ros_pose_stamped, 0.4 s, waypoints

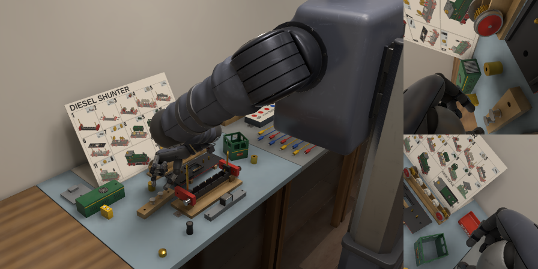R 439 -300 261, 0 0 -100, 94 35 0, 13, tips 15 27 124, 15 67 126, 7 44 74, -10 40 66, -21 39 59. L 485 112 66, -22 71 -67, -96 -29 0, 13, tips 15 -27 124, 15 -67 126, 6 -43 74, -10 -41 66, -21 -39 59. Base. Camera -257 766 774, 58 -66 -48, -75 -66 0
right_pose: {position: {x: 0.4387, y: -0.2995, z: 0.2609}, orientation: {x: -0.572, y: -0.821, z: -0.001, w: 0.001}}
right_gripper: {position: 0.0135}
right_thumb: {thumb_x: 0.0146, thumb_y: 0.0269, thumb_z: 0.1242}
right_index: {index_x: 0.0152, index_y: 0.0670, index_z: 0.1259}
right_middle: {middle_x: 0.0065, middle_y: 0.0437, middle_z: 0.0740}
right_ring: {ring_x: -0.0097, ring_y: 0.0400, ring_z: 0.0660}
right_little: {little_x: -0.0215, little_y: 0.0390, little_z: 0.0593}
left_pose: {position: {x: 0.4854, y: 0.1122, z: 0.0665}, orientation: {x: -0.733, y: 0.546, z: 0.327, w: 0.241}}
left_gripper: {position: 0.0134}
left_thumb: {thumb_x: 0.0148, thumb_y: -0.0268, thumb_z: 0.1241}
left_index: {index_x: 0.0151, index_y: -0.0670, index_z: 0.1256}
left_middle: {middle_x: 0.0062, middle_y: -0.0433, middle_z: 0.0742}
left_ring: {ring_x: -0.0098, ring_y: -0.0406, ring_z: 0.0656}
left_little: {little_x: -0.0213, little_y: -0.0393, little_z: 0.0593}
base: {forward: 0.0000, left: 0.0000, turn_left: 0.000}

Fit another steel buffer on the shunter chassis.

right_pose: {position: {x: 0.4388, y: -0.3003, z: 0.2606}, orientation: {x: -0.572, y: -0.821, z: -0.001, w: 0.001}}
right_gripper: {position: 0.0129}
right_thumb: {thumb_x: 0.0148, thumb_y: 0.0268, thumb_z: 0.1242}
right_index: {index_x: 0.0150, index_y: 0.0668, index_z: 0.1259}
right_middle: {middle_x: 0.0062, middle_y: 0.0432, middle_z: 0.0737}
right_little: {little_x: -0.0213, little_y: 0.0390, little_z: 0.0594}
left_pose: {position: {x: 0.4864, y: 0.1107, z: 0.0323}, orientation: {x: -0.733, y: 0.546, z: 0.326, w: 0.241}}
left_thumb: {thumb_x: 0.0155, thumb_y: -0.0269, thumb_z: 0.1241}
left_index: {index_x: 0.0150, index_y: -0.0667, index_z: 0.1255}
left_middle: {middle_x: 0.0065, middle_y: -0.0435, middle_z: 0.0742}
left_ring: {ring_x: -0.0099, ring_y: -0.0406, ring_z: 0.0652}
left_little: {little_x: -0.0211, little_y: -0.0393, little_z: 0.0593}
